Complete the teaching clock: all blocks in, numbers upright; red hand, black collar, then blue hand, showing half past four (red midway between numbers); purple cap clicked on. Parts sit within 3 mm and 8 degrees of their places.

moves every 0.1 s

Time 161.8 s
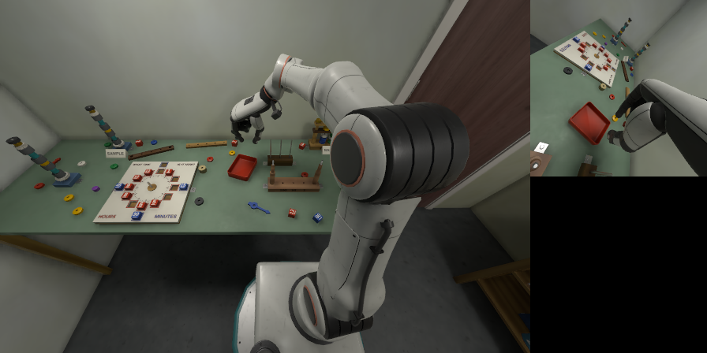C550 R483613392501599512401499516019t521538677i521595678m509561606r486557594l470556584e536533284 E500550

R556486507501503499500
R556488507501503498500
R555491506501502498500
R555494506501502499500
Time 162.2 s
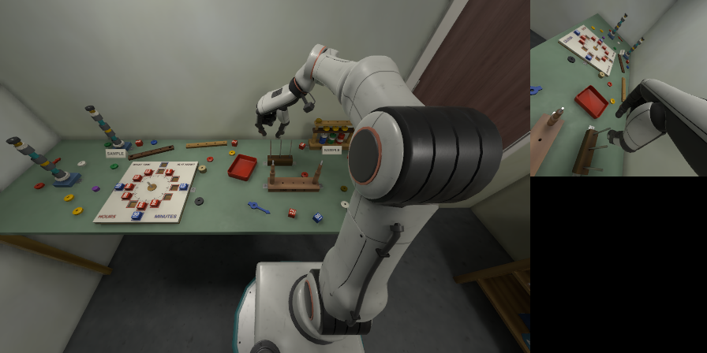C550 R510607396502599514402499520019t521538677i521595678m509561606r486557594l470556584e540532282 E500550

R556496507501503499500
R556499507502503498500
R555502507502503498500
R556504507
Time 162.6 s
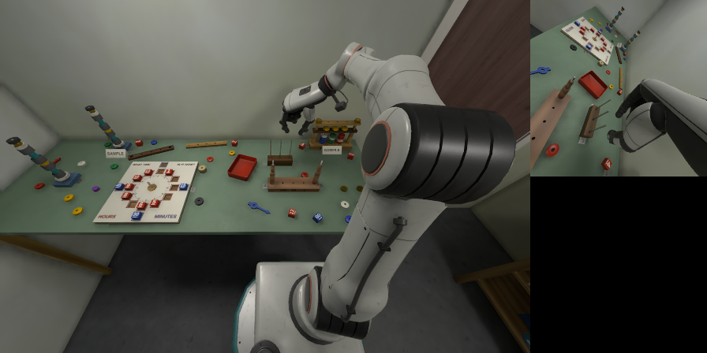C550 R530606398503599517403499524019t521538677i521595678m509561606r486557594l470556584e545533284 E500550

R554510507501502498500
R551517506502503498500
R550521505
R550522505501502499500
